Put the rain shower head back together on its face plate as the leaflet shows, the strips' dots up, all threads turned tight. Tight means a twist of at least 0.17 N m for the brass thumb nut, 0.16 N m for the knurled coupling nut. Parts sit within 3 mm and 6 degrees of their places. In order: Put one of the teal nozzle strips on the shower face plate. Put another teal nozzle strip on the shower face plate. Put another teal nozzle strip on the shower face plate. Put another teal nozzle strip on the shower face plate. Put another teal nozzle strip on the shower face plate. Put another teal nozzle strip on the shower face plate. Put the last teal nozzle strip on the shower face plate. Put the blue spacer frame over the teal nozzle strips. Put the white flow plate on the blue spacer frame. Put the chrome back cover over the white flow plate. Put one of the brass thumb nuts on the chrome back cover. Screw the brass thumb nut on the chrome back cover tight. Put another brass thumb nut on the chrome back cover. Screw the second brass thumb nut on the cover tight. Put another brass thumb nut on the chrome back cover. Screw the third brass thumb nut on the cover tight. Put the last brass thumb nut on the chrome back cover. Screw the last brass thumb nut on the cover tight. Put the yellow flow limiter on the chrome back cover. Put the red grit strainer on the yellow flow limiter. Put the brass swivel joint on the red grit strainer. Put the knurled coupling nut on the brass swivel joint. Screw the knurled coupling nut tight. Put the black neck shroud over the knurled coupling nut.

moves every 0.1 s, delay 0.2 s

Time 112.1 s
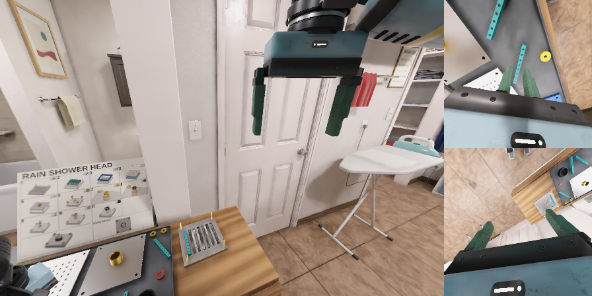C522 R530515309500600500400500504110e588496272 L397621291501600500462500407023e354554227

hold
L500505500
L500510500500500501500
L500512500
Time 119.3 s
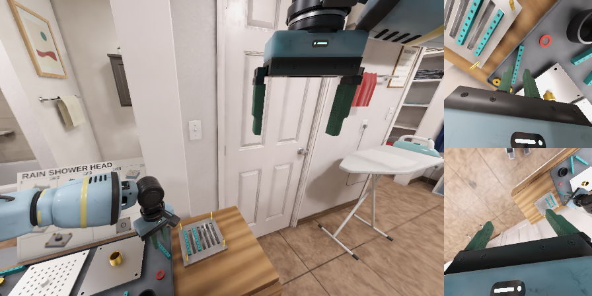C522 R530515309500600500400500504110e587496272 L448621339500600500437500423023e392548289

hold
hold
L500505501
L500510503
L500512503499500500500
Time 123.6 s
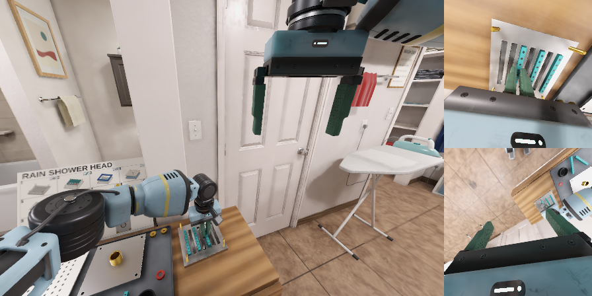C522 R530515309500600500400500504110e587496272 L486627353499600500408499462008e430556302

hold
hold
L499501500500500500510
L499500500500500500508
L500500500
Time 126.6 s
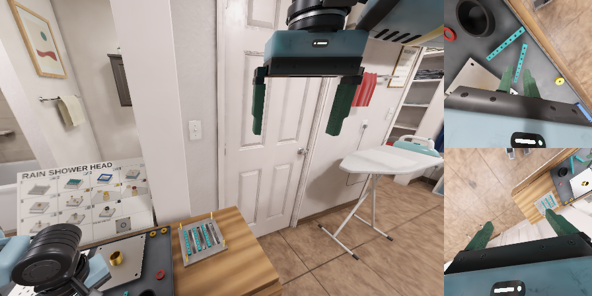C522 R530515309500600500400500504110e587496272 L424621295500600500439500421023e361549253

hold
hold
L500506500
L499511499
L499512498
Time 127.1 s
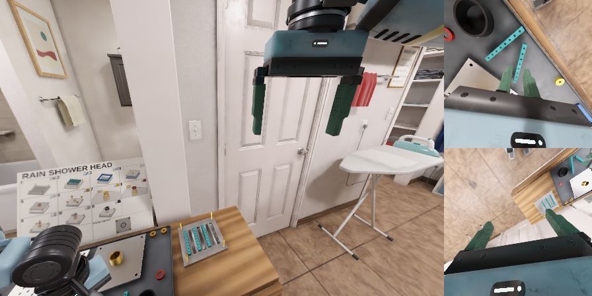C522 R530515309500600500400500504110e587496272 L424622295500600500438500421023e361550253

L499511498
L500509499501501500500
L500508500
hold
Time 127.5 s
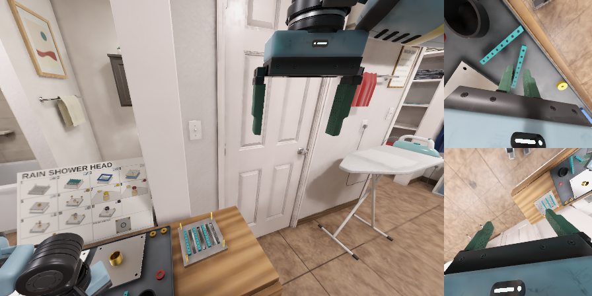C522 R530515309500600500400500504110e587496272 L423627295500600500438500421023e361551253

hold
hold
L500500500500500500477
hold
hold
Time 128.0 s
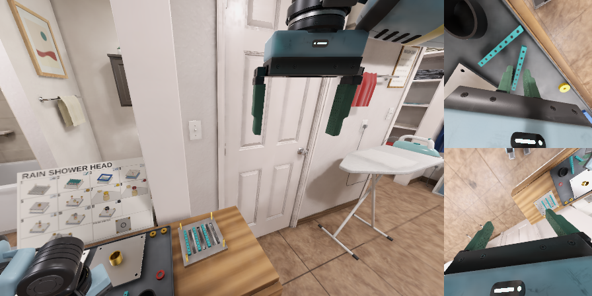C522 R530515309500600500400500504110e587496272 L423628295500600500438500422023e361552254

hold
hold
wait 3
L500489500
L502478502
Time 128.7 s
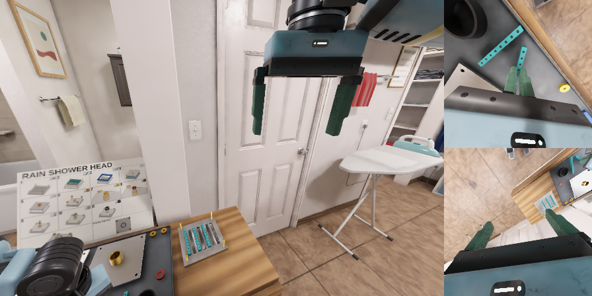C522 R530515309500600500400500504110e587496272 L423628295500600500438500422008e361552254

L509469508500501500500e504486508
L519466517500504501500
L533477530500507501500
L544492539499509500500
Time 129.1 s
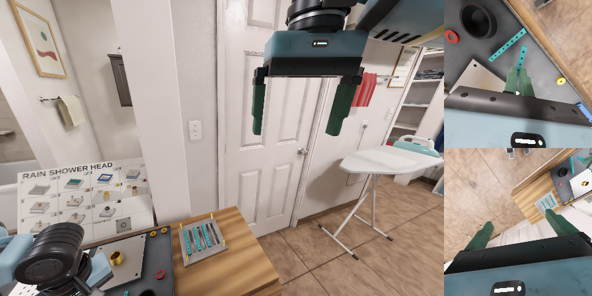C522 R530515309500600500400500504110e588496272 L426618297500600501437501423008e361549255

L549499544499510500500
L549501544500510499500e546495549
L549501543501510499500
L548500544501510500500
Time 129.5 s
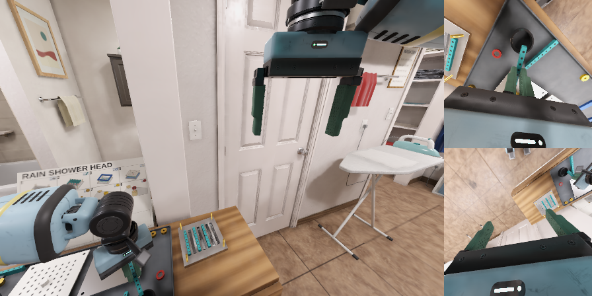C522 R530515309500600500400500504110e587496272 L445614314499600499427499432008e376545275

L549500544501510500500
L549501544501510500500
L548501544501511500500e559504525
L547500544501510500500e561505520
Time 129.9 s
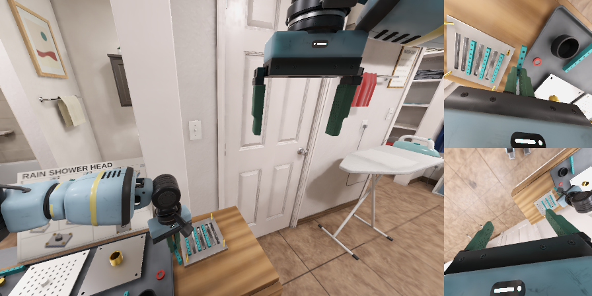C522 R530515309500600500400500504110e587496272 L466614332499600499417499444008e398545293

L543500541501509499500e559508514
L537502535501508499500e555509509
L527502526501506500500
L517505517501504501500
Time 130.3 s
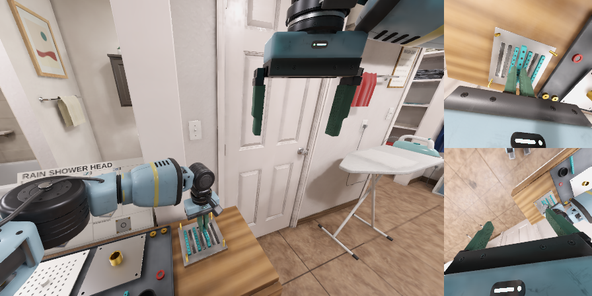C522 R530515309500600500400500504110e587497272 L487614350500600499410500456008e424548302

L509504511501502500500
L503505505501501500500
L500503502
hold
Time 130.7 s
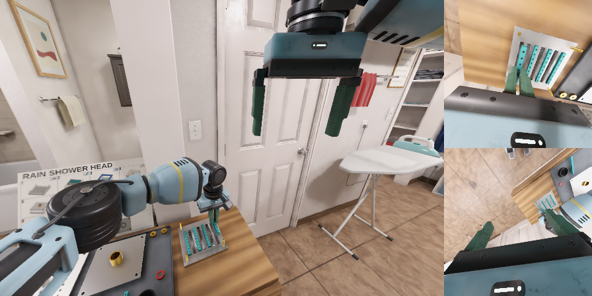C522 R530515309500600500400500504110e587496272 L494616356500600499408499461008e439551303

hold
L500509500
L500518500
L500521500
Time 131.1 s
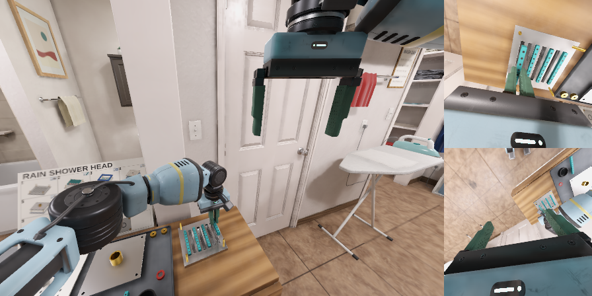C522 R530515309500600500400500504110e588496272 L494617357500600500408500461008e440551303

L500518500
L500515500
L500512500
L500508500
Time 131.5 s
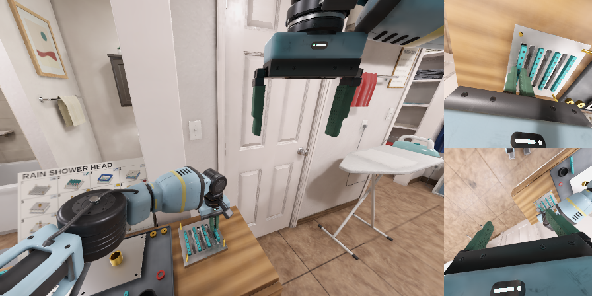C522 R530515309500600500400500504110e588496272 L494624357500600500408500461008e441556302

L500507499
hold
hold
L500500501
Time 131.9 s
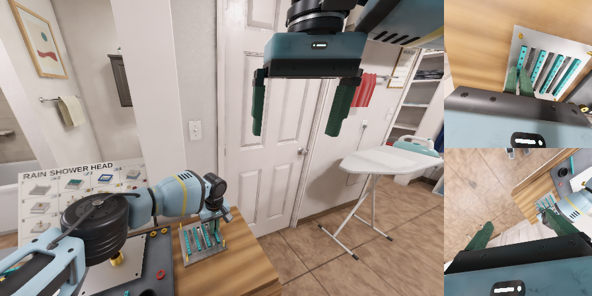C522 R530515309500600500400500504110e588496272 L494629357500600500408500461008e441558303

hold
L500500500500500500510
L500500500500500500508
hold
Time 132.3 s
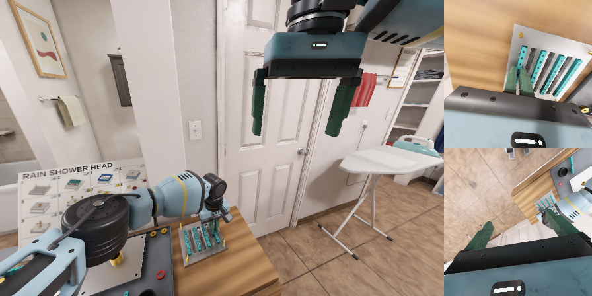C522 R530515309500600500400500504110e588496272 L494629357500600500408500461008e442559302

hold
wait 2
L500490500
L498479498500501500507
L487473487e472478501
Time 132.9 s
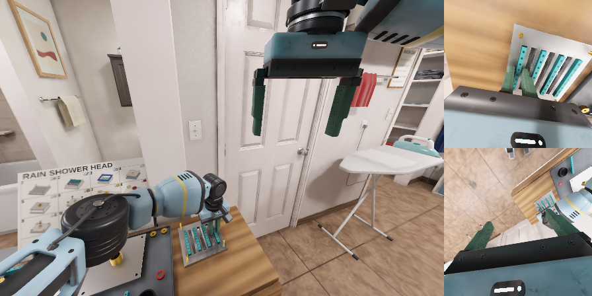C522 R530515309500600500400500504110e588496272 L494629357500600500408500461016e442559302

L475476475500502499500e452476499
L465485465500503499500
L460495458499504500500
L457499454499504500500
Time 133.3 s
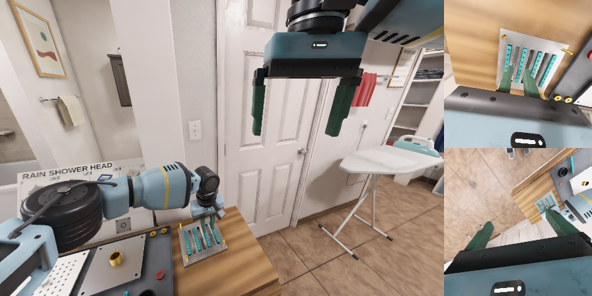C522 R530515309500600500400500504110e587496272 L488619351500600500407500463023e430551302

L456500452499504500500e442492479
L454501451499505500500e444493474
L454501451499505500500e447496470
L454501451499504500500e449498466
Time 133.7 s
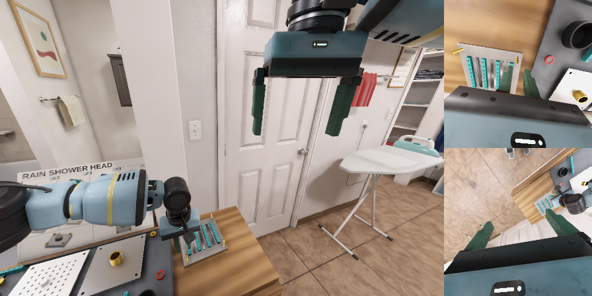C522 R530515309500600500400500504110e588496272 L468617330500600501405501470023e404546295

L454501451499504500500e451500461
L457501455499504500500
L462501460500504501500
L472507470499503501500
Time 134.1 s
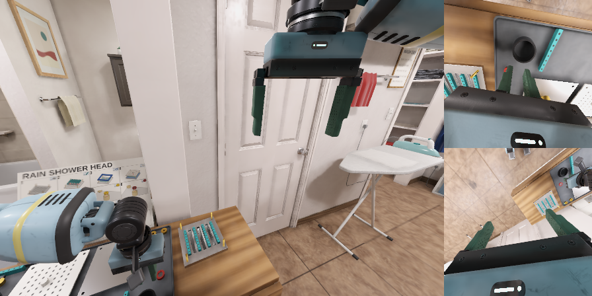C522 R530515309500600500400500504110e588497272 L448618309501600501403501476023e381546281

L483510482
L492511491499501500500
L497508496
L499505499
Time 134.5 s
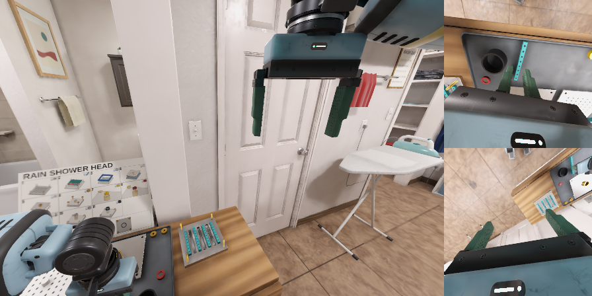C522 R530515309500600500400500504110e588497272 L438620299500600500402500479023e369548268

hold
hold
hold
L500507500
L500514500500499500500
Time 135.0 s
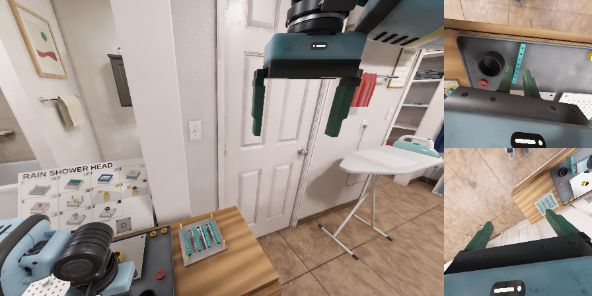C522 R530515309500600500400500504110e588496272 L437623298500600500402500480023e368549267

L500515500
L500512499
L500507499
hold
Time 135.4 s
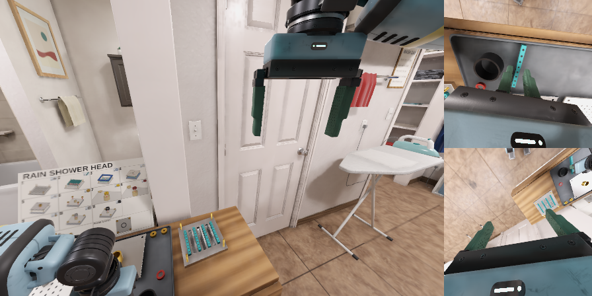C522 R530515309500600500400500504110e588496272 L437627298500600500402500479023e369551267

hold
L500500501501500500477
hold
hold
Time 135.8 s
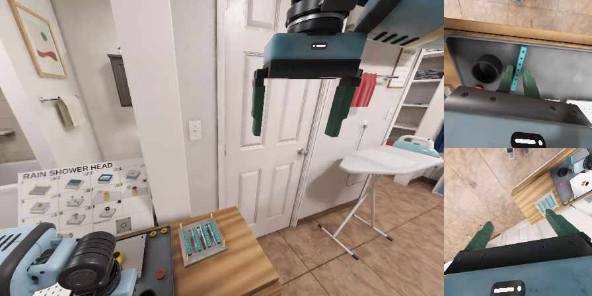C522 R530515309500600500400500504110e588496272 L437629298500600500402500479023e369552268

hold
hold
hold
L500490500e500493500
L501479501
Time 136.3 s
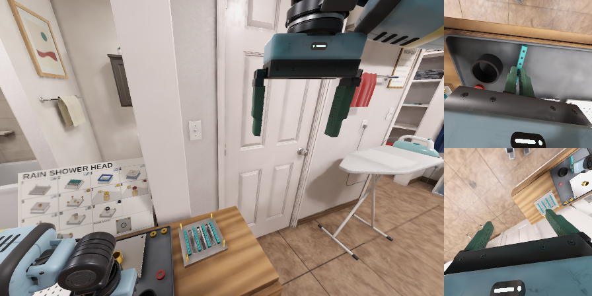C522 R530515309500600500400500504110e588496272 L437629298500600501402501479008e369552267

L506468508
L513465518499498500500
L524477534499496501500
L532492547500495501500e535491539
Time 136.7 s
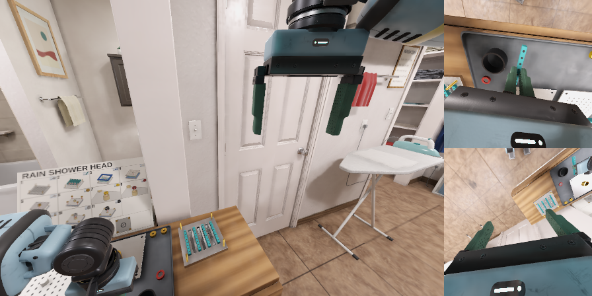C522 R530514308500600500400500504110e588496272 L439618300501600501402501479008e369547267

L536499552501495500500e542495540
L537501552501495500500e543499536
L536501552501495500500e546502533
L536500552501494500500e547503529
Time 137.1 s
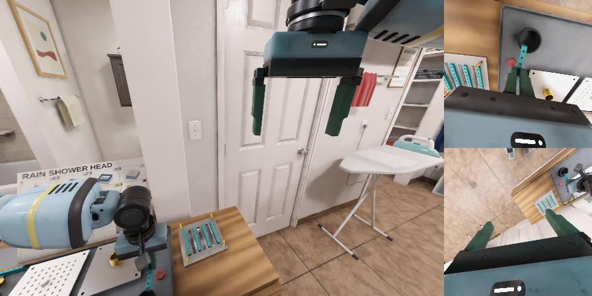C522 R530515309500600500400500504110e587496272 L451614317500600500404500472008e383544282

L532501547501495500500e545504524
L527502540501496500500e540506518
L520501530e531504512
L513504519501498500500
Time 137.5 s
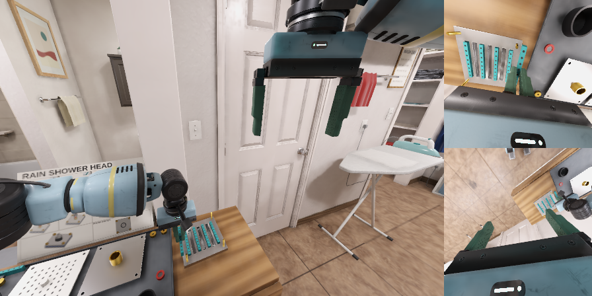C522 R530515309500600500400500504110e587496272 L468614340499600500407499464008e404545295

L506506511
L502504506501499500500
L500503502
hold
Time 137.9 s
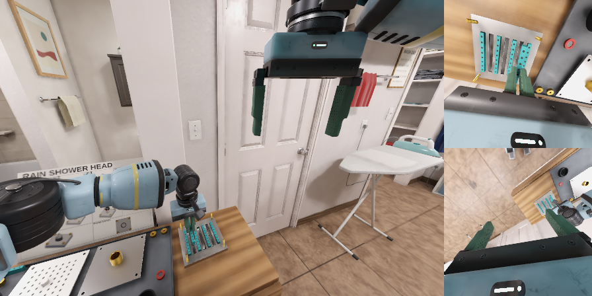C522 R530515309500600500400500504110e587496272 L473616348500600501408500462008e414547299

hold
L500508500
L500515500
L500520499
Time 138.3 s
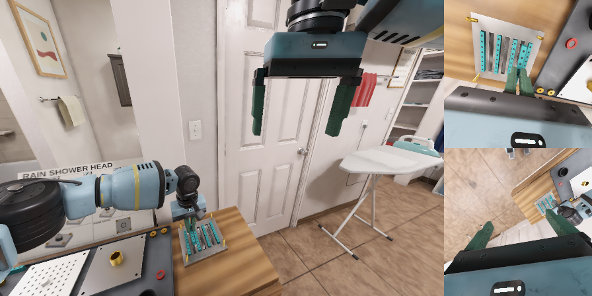C522 R530515309500600500400500504110e588496272 L473616348500600501408500462008e414547299

L500519500500500499500
L499516500
L500510500
L500507500
